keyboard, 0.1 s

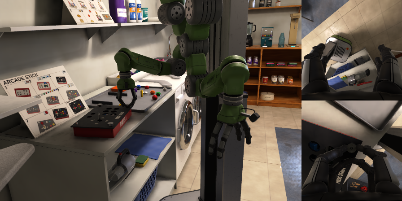R -141 406 1260, 0 100 -1, 99 0 15, 18, tips 18 -17 146, 18 17 146, -18 5 142, -18 -5 142. L 248 401 758, 0 100 0, -81 0 -58, 126, tips 18 74 147, 18 -74 147, -18 -74 147, -18 74 147. Base. Camera 477, -1 29 96, 100 5 0

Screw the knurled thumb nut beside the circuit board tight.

R> a4 w1 e12 x15
